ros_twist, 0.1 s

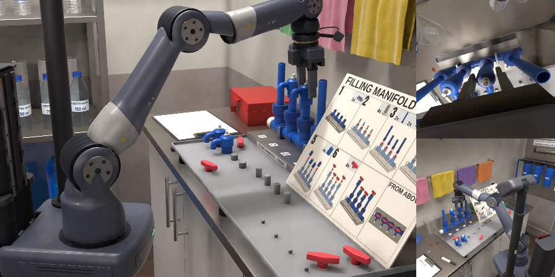R 546 334 235, 7 3 -100, 43 -90 0, 47. Base. Camera 473 -1126 580, -12 94 -31, 99 13 -1

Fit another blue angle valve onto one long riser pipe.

twist: {linear: {x: -0.060, y: -0.029, z: 0.128}, angular: {x: 0.00, y: 0.00, z: 0.00}}
gripper: {position: 0.047}
cmd_vel: {linear: {x: 0.000, y: 0.000}, angular: {z: 0.00}}
